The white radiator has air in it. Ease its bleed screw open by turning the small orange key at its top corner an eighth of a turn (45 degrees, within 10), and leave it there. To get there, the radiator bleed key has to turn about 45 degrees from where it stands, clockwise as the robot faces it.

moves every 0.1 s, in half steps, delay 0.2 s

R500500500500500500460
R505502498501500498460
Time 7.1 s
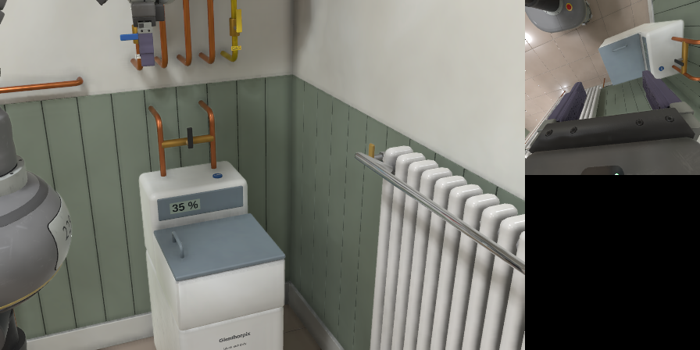C523 R434574597500600500478500598094e404477528

R515508493502500494460
R534518482505498487500
R557530471506498477500
R578542460509498467500
R595552453511498462500
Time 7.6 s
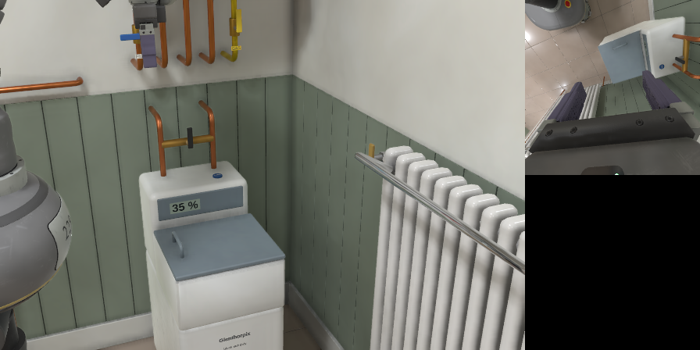C523 R437576596504600501478500598094e404476527

R605556450513498456500
R612558448514496454500
R612558446515496452461
R614558447515496452500
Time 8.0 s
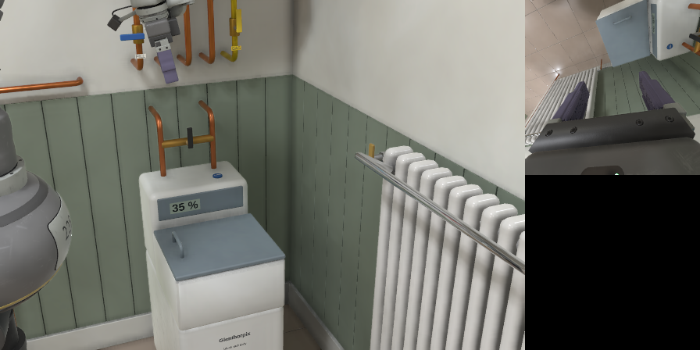C523 R452585588525597508477498597062e403476527

R614558447515496452500
R613556449512496453500
R613554449512496453500
R615548451513496452500
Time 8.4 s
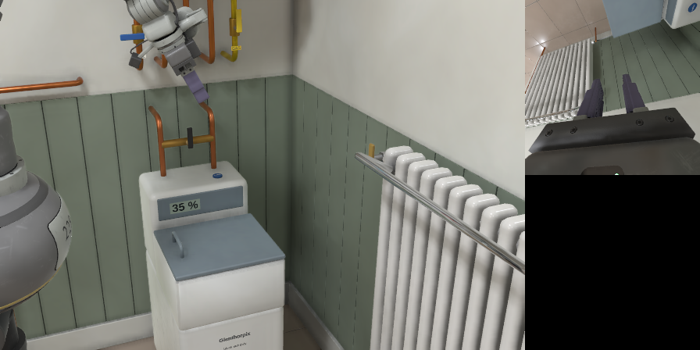C523 R471595580548586516474497597034e398482537

R616544454515496450500
R618542455516496448500
R619542457514496450500
R621542458514496450500
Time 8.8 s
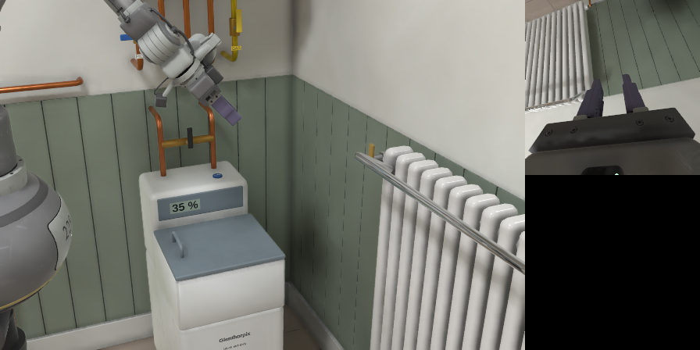C523 R489603572567570523471496596034e389507559

R620542460514496450500
R622542460514496450500
R621542464515496450500
R621538469515498452500e559710483
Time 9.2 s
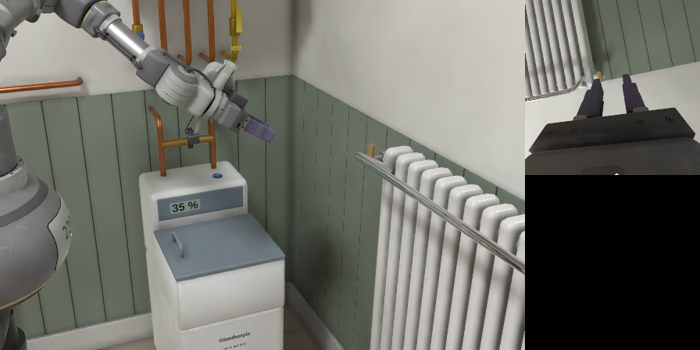C523 R509610565583548529469497595034e393541569

R619536474514498454500e563692465
R615530481513496456500e574656454
R603524492512496460500e583604451
R588518497510498465500e586564454
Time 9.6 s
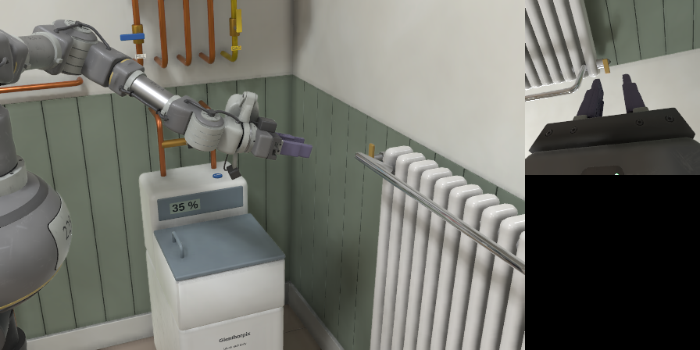C523 R528616560592523533467498594034e404570565

R569510503507498473500e573534462
R549504505507500481500e557516471
R530502504504500489500e534506482
R514500503e518500491
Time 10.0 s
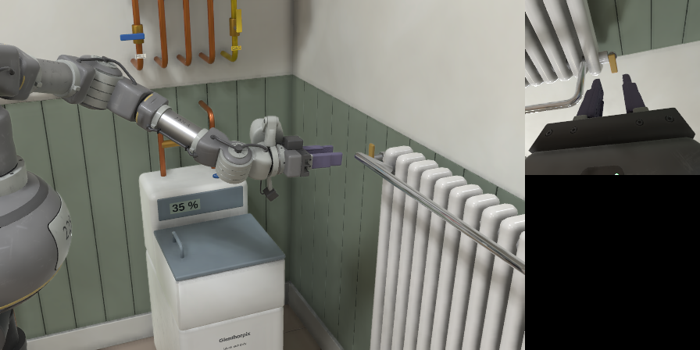C523 R543619560593504535465500594034e416579559

hold
hold
hold
R506502506
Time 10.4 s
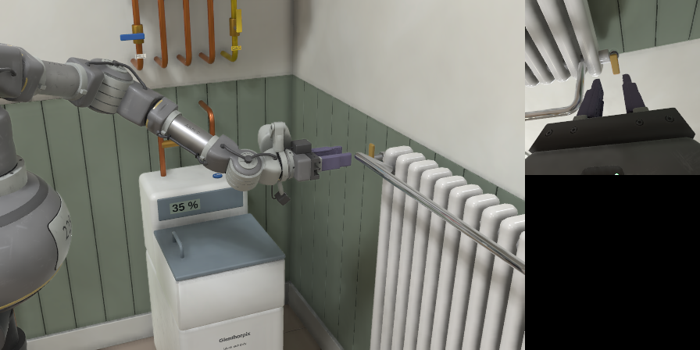C523 R545619560594500535465500594034e418579558

R517504512e526490492
R533506520e541484485
R547506523e550488477
R555506526501498498500e553498470
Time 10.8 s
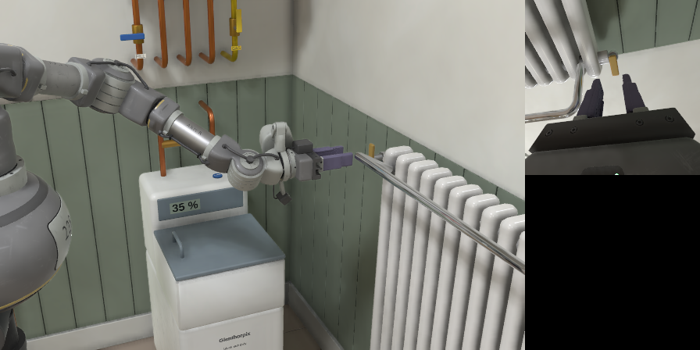C523 R548620562594500535465500594034e421577557

R556506526e548508466
R553504525
R548502521
R537500515
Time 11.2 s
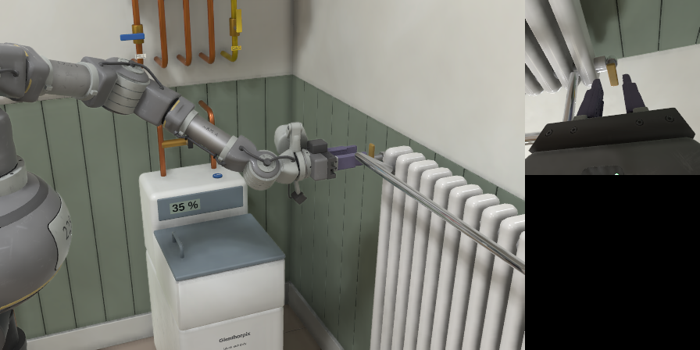C523 R557621566593499536464500593034e429578552

R526500509
R515500505
hold
hold
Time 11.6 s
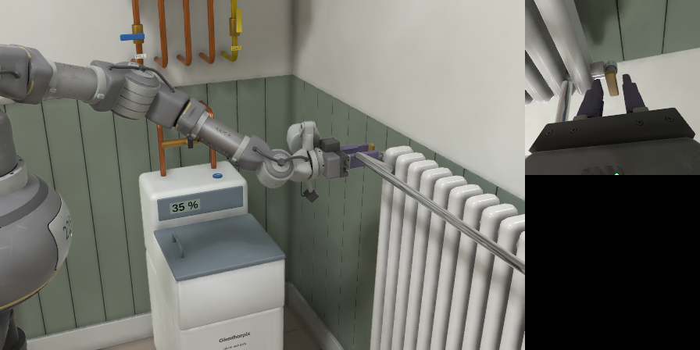C523 R562621569593499536464500593034e434579548

hold
hold
R500500500500500500466
hold
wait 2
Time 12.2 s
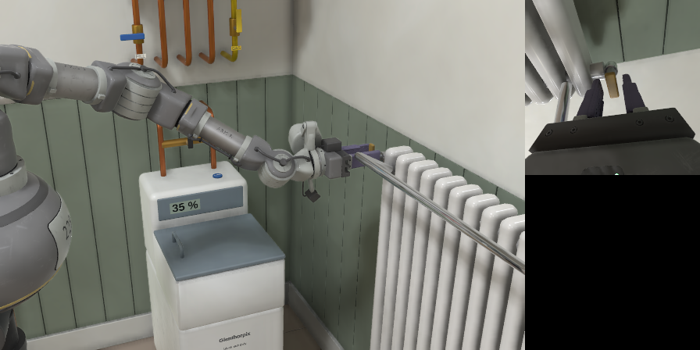C523 R562621569593499536464500593033e435579548

R498498499
hold
R498498499502500501500
R498498499506500502500
R498498499513500505500
R499498497523500508500
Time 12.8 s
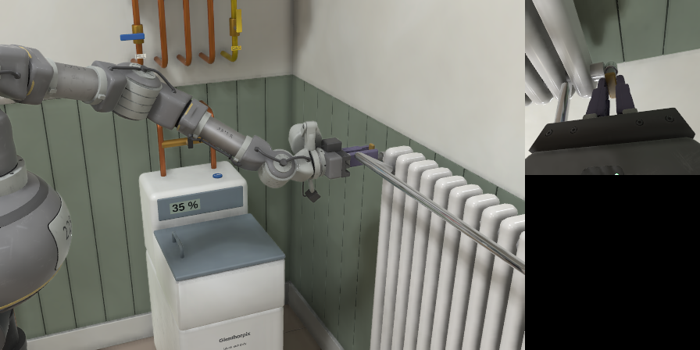C523 R562621569593499536464499593016e435579548

R499498496530500511500
R499498496537500515500
R499500496541500517500
R501500496543500517500
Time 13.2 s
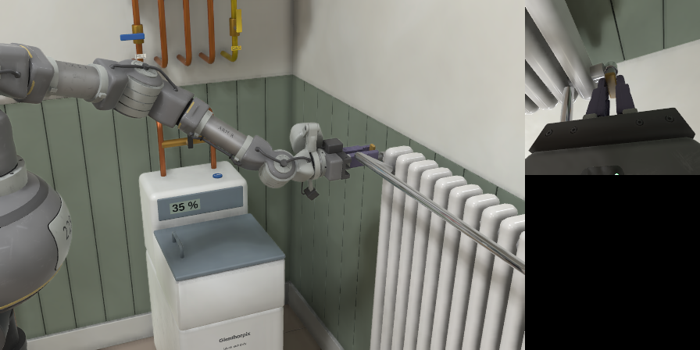C523 R562621568593499536464484592016e436577547

R502500494543502517500e512488496
R500500494543502515500
R499502496543502515500
R499502496543502515500
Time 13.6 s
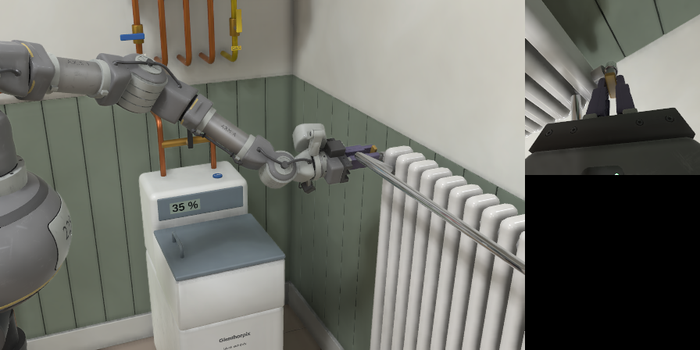C523 R563622568593500536467459585016e438574546

R499502496541500515500
R499502496538500513500
R499502496532500511500
R499500497525500509500
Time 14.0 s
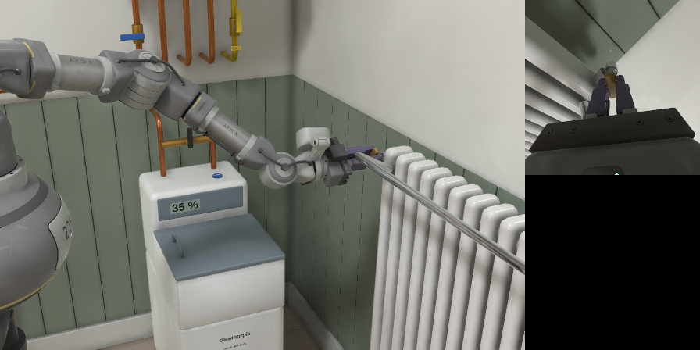C523 R563622567593499536472438573016e440572545

R499500497515500505500
hold
hold
hold
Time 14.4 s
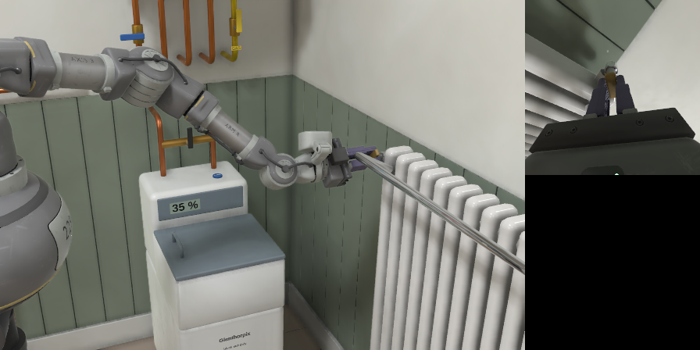C523 R563622567593499536474429566016e441571545

R498500499500500500513
hold
hold
hold
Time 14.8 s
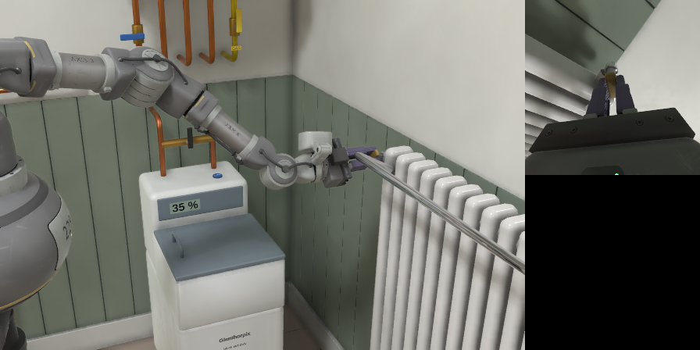C523 R563622567593499536474429566016e441571545

hold
R501498498
R499498497
R489498494
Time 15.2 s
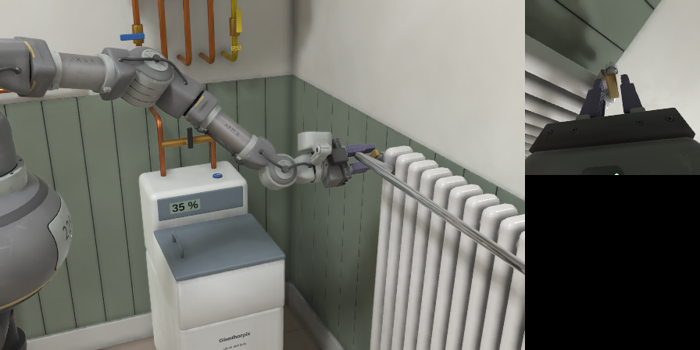C523 R563622567593499536474429566029e441571545

R474498489
R450498480e462486535
R431498474
R418498469
